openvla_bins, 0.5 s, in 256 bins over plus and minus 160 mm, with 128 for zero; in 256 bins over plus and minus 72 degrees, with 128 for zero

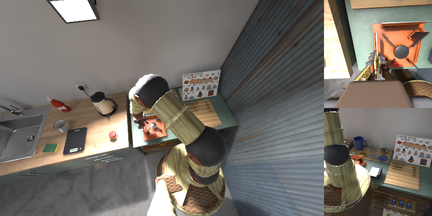R -172 155 968, 1 50 86, 98 -19 10, 2. Base. Camera 1899, 0 -50 -87

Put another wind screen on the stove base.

128 138 145 128 128 128 0 128 128 128
